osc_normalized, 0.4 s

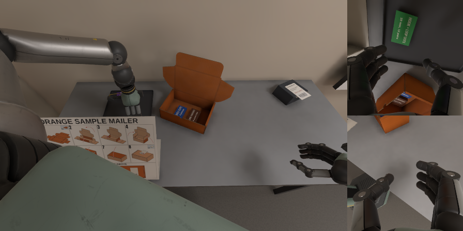R 468 -301 180, 35 66 -67, 89 -47 0, 44, tips 0 -31 145, 23 30 147, 0 30 146, -23 30 146. L 454 383 99, 1 -1 -100, 84 54 0, 69, tips 0 45 144, 23 -42 146, 0 -43 146, -23 -43 147. Base. Head 24 54. Camera 120 30 690, 53 24 -81, 41 -91 0

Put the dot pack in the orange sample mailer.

[-0.001, 0.002, 0.001, 0.000, 0.000, 0.000, 0.30, 0.000, 0.000, 0.000, 0.000, 0.000, 0.000, 0.000, 0.000, 0.000, 0.000, 0.000, 0.000, -0.148, 0.183, -0.017, 0.009, -0.009, -0.245, -0.11, 0.000, 0.000, 0.000, 0.000, 0.000, 0.000, 0.000, 0.000, 0.000, 0.000, 0.000, 0.000, 0.000, 0.000, 0.000, 0.000, 0.000]
